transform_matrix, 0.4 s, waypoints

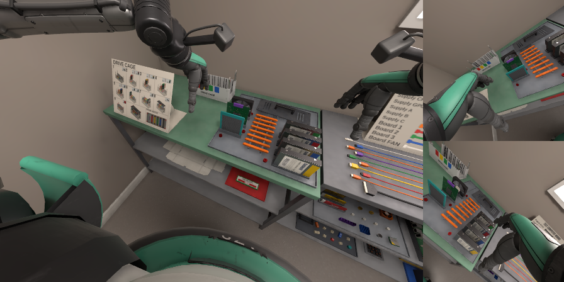R 438 -224 330, 0 1 -100, 100 1 0, 96, tips 15 -12 123, 21 106 124, 4 106 125, -13 107 122, -28 104 102. L 424 163 331, 0 0 -100, -100 0 0, 96, tips 15 12 123, 21 -106 124, 4 -106 125, -13 -107 122, -28 -104 102. Base. Head 17 49. Camera 86 21 564, 61 19 -77, 28 -96 -1
right matrix: -0.009 1.000 -0.003 0.438 1.000 0.009 0.009 -0.224 0.009 -0.003 -1.000 0.330; gripper: 0.096; thumb: 0.015 -0.012 0.123; index: 0.021 0.106 0.124; middle: 0.004 0.106 0.125; ring: -0.013 0.107 0.122; little: -0.028 0.104 0.102
left matrix: 0.002 -1.000 0.001 0.424 -1.000 -0.002 0.000 0.163 0.000 -0.001 -1.000 0.331; gripper: 0.096; thumb: 0.015 0.012 0.123; index: 0.021 -0.106 0.124; middle: 0.004 -0.106 0.125; ring: -0.013 -0.107 0.122; little: -0.028 -0.104 0.102
base: 0.000 0.000 0.000
head: 0.288 0.849

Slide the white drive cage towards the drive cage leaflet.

right matrix: -0.009 1.000 -0.004 0.439 1.000 0.009 0.008 -0.223 0.008 -0.004 -1.000 0.330
left matrix: 0.001 -1.000 -0.001 0.425 -1.000 -0.001 -0.001 0.164 0.001 0.001 -1.000 0.331
base: 0.032 0.041 -0.200
head: 0.287 0.847
